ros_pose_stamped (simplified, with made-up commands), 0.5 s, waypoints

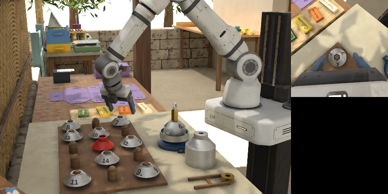R 468 -251 72, -41 -28 -87, -56 83 0, 89. Camera 1128 961 511, -52 -81 -27, -84 54 -1
pose: {position: {x: 0.4676, y: -0.2515, z: 0.0721}, orientation: {x: 0.283, y: -0.925, z: 0.074, w: 0.244}}
gripper: {position: 0.0889}

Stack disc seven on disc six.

pose: {position: {x: 0.4722, y: -0.2634, z: 0.0540}, orientation: {x: 0.284, y: -0.924, z: 0.077, w: 0.243}}
